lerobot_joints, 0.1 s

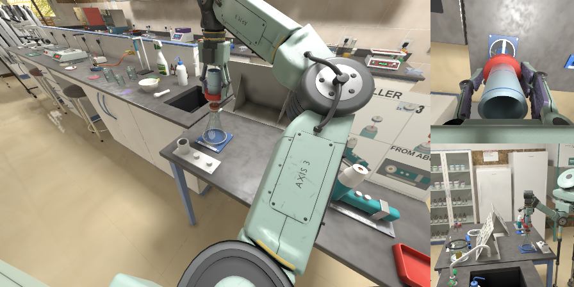R joints 22 124 -78 70 -60 110 67, 720 182 233, 0 0 -100, -17 -99 0, 69. Torso joints 612. Base. Camera 235 25 447, 70 22 -68, 30 -95 0
{"j1.pos": 22.1, "j2.pos": 123.7, "j3.pos": -78.2, "j4.pos": 69.9, "j5.pos": -60.4, "j6.pos": 110.4, "j7.pos": 66.6, "grip.pos": 58, "t1.pos": 611.8, "forward.pos": 0.0, "left.pos": 0.0, "turn_left.pos": 0.0}

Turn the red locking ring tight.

{"j1.pos": 22.2, "j2.pos": 124.1, "j3.pos": -78.7, "j4.pos": 69.8, "j5.pos": -60.0, "j6.pos": 110.2, "j7.pos": 94.8, "grip.pos": 54, "t1.pos": 611.4, "forward.pos": 0.0, "left.pos": -0.2, "turn_left.pos": 0.0}
